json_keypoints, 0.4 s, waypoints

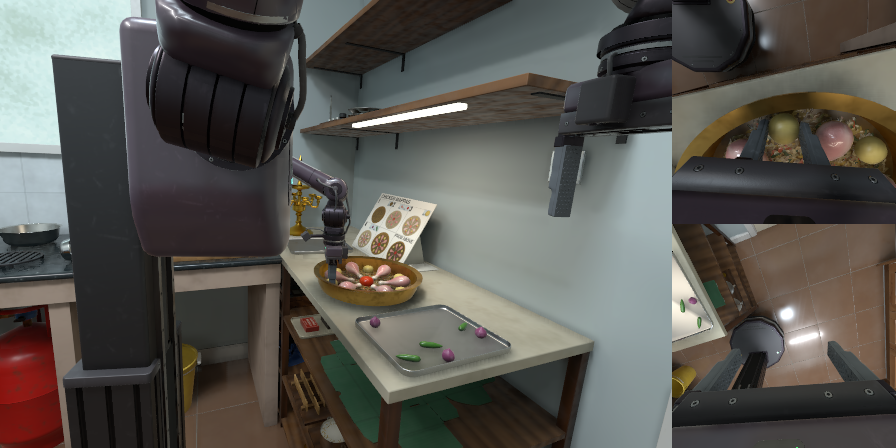R 421 -290 374, 0 0 -100, 0 -100 0, 110. L 288 438 39, 0 0 -100, 8 100 0, 39. Base. Camera 120 -542 410, 17 97 -19, 99 -16 5
{"right": {"points": [421.3, -289.6, 494.1, 421.0, -224.6, 374.0, 421.0, -354.6, 374.1]}, "left": {"points": [288.4, 438.7, 159.2, 290.2, 467.5, 39.1, 285.4, 409.1, 39.3]}, "base": [0.0, 0.0, 0.000]}

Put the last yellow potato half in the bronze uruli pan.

{"right": {"points": [420.6, -290.6, 494.0, 420.4, -225.5, 374.1, 420.4, -355.5, 373.9]}, "left": {"points": [287.7, 438.6, 151.0, 290.2, 471.4, 31.0, 284.7, 406.1, 30.9]}, "base": [0.0, 0.2, 0.000]}
